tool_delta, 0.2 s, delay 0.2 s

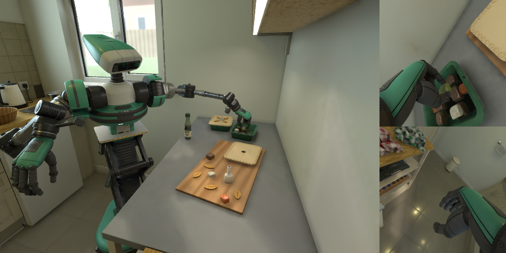R -424 363 462, 0 100 0, -10 0 -99, 40, tips 15 19 124, 21 74 125, 4 74 126, -12 75 122, -27 77 109. L 355 460 1165, 12 95 27, -91 0 42, 9, tips 15 -29 124, 16 -62 125, 7 -44 64, -10 -42 57, -22 -41 52. Base. Camera 540, 0 36 93, 100 0 0

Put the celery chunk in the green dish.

R500500500500500500501t500499500i500500501m500500500r500500500l500500500 L488501503500500501491t501492498i501507498m500500500r500500500l500500500 B500500500
